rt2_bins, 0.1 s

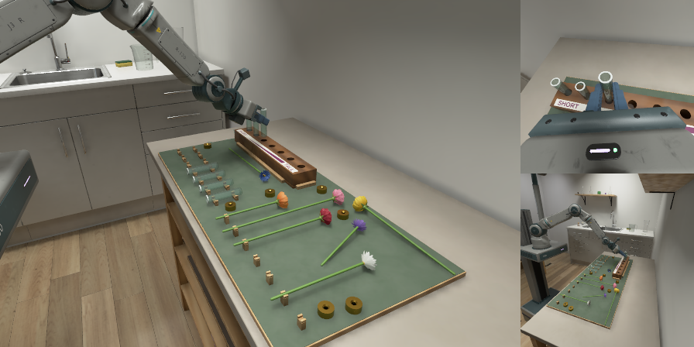R 779 311 942, 76 31 -57, 37 -93 0, 19. Base. Camera 440 -679 1273, 28 85 -44, 95 -33 -2

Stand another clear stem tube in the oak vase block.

0 128 128 128 128 128 128 226 128 128 128
